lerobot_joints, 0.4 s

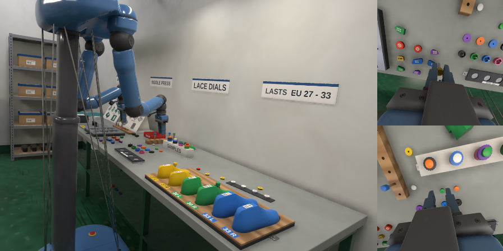R joints -33 17 88 -5 -99 33, 493 31 118, 13 -1 -99, -1 -100 1, 28. L joints 9 -21 138 0 -112 -9, 302 251 166, 9 1 -100, 0 -100 -1, 16. Torso joints 816. Base. Camera -393 -1423 436, 60 79 -15, 80 -59 9
{"right_j1.pos": -33.0, "right_j2.pos": 17.0, "right_j3.pos": 87.8, "right_j4.pos": -4.7, "right_j5.pos": -98.8, "right_j6.pos": 32.8, "right_grip.pos": 30, "left_j1.pos": 9.0, "left_j2.pos": -21.1, "left_j3.pos": 137.9, "left_j4.pos": 0.0, "left_j5.pos": -111.5, "left_j6.pos": -8.9, "left_grip.pos": 17, "t1.pos": 816.1, "forward.pos": 0.0, "left.pos": 0.0, "turn_left.pos": 0.0}

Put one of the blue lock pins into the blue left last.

{"right_j1.pos": -40.2, "right_j2.pos": 30.9, "right_j3.pos": 66.1, "right_j4.pos": -5.1, "right_j5.pos": -91.3, "right_j6.pos": 40.5, "right_grip.pos": 30, "left_j1.pos": 9.1, "left_j2.pos": -21.1, "left_j3.pos": 137.9, "left_j4.pos": 0.1, "left_j5.pos": -111.5, "left_j6.pos": -8.9, "left_grip.pos": 0, "t1.pos": 816.1, "forward.pos": 0.0, "left.pos": -0.1, "turn_left.pos": 0.0}
